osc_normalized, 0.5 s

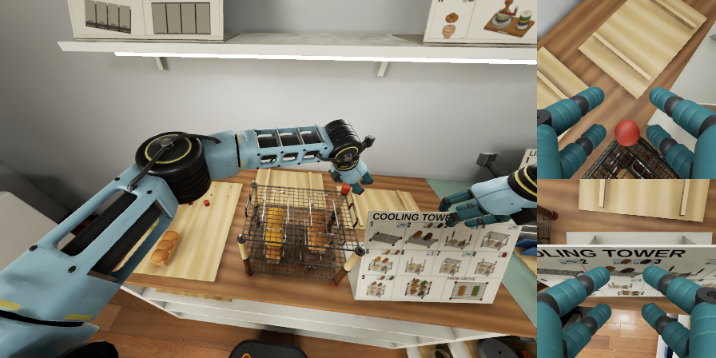R 424 -412 1162, 24 2 -97, 9 -100 0, 26, tips 18 -21 131, 19 21 131, -19 21 131, -19 -22 131. L 544 -201 1138, 37 -44 -82, -77 -64 0, 36, tips 18 26 131, 19 -26 131, -19 -26 131, -19 26 131. Base. Head 6 44. Camera 136 5 1517, 71 8 -70, 10 -99 0

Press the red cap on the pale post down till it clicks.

[0.000, 0.000, 0.000, 0.000, 0.000, 0.000, 0.53, 0.000, 0.000, 0.000, 0.000, 0.000, 0.000, 0.000, 0.000, 0.000, 0.000, 0.000, 0.000, 0.108, 0.086, 0.003, 0.000, 0.000, 0.000, 0.35, 0.000, 0.000, 0.000, 0.000, 0.000, 0.000, 0.000, 0.000, 0.000, 0.000, 0.000, 0.000, 0.000, 0.000, 0.000, 0.000, 0.000]
